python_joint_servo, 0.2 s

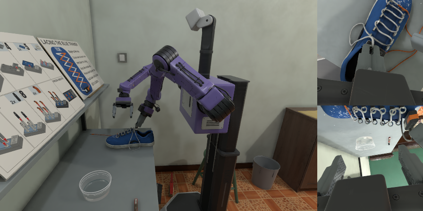R joints 127 51 38 107 -2 -47 107, 492 -120 179, 3 77 -64, -100 3 -1, 94. L joints 134 -17 59 104 -56 -73 152, 393 -78 135, 46 19 -87, 39 -92 1, 4. Torso joints 738. Base. Camera 379 862 567, -11 -94 -31, -99 10 2
right.servo_j([2.213, 0.888, 0.657, 1.864, -0.039, -0.826, 1.868])
right.gripper.move(0.094)
left.servo_j([2.338, -0.288, 1.028, 1.820, -0.980, -1.282, 2.648])
left.gripper.move(0.004)
torso.move(0.738)
base.move(0.000, 0.000, 0.000)

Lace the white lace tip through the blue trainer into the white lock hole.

right.servo_j([2.207, 0.884, 0.660, 1.856, -0.034, -0.830, 1.867])
left.servo_j([2.314, -0.289, 1.021, 1.817, -1.001, -1.286, 2.657])
left.gripper.move(0.000)
